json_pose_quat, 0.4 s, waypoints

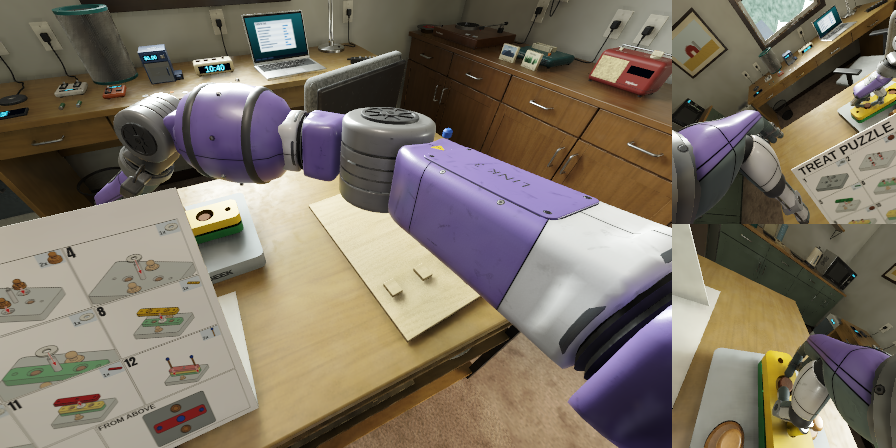R 629 106 78, 0 0 -100, 55 83 0, 7, tips 17 32 106, 17 65 108, 6 44 67, -10 42 59. L 453 398 348, 0 0 -100, -100 0 0, 96, tips 15 12 123, 21 -106 124, 4 -106 125, -13 -107 122. Base. Head -27 45. Camera 178 -37 440, 62 -32 -71, -46 -89 0
{"right": {"position": [0.629, 0.106, 0.078], "rotation": [0.000, 0.287, 0.958, 0.002], "gripper": 0.007, "thumb": [0.017, 0.032, 0.106], "index": [0.017, 0.065, 0.108], "middle": [0.006, 0.044, 0.067], "ring": [-0.010, 0.042, 0.059]}, "left": {"position": [0.453, 0.398, 0.348], "rotation": [0.001, 0.707, -0.707, 0.000], "gripper": 0.096, "thumb": [0.015, 0.012, 0.123], "index": [0.021, -0.106, 0.124], "middle": [0.004, -0.106, 0.125], "ring": [-0.013, -0.107, 0.122]}, "base": [0.000, 0.000, 0.000], "head": [-0.477, 0.793]}

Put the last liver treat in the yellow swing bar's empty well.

{"right": {"position": [0.629, 0.106, 0.086], "gripper": 0.019, "thumb": [0.016, 0.023, 0.108], "index": [0.016, 0.072, 0.107], "middle": [0.006, 0.043, 0.072], "ring": [-0.010, 0.041, 0.063]}}
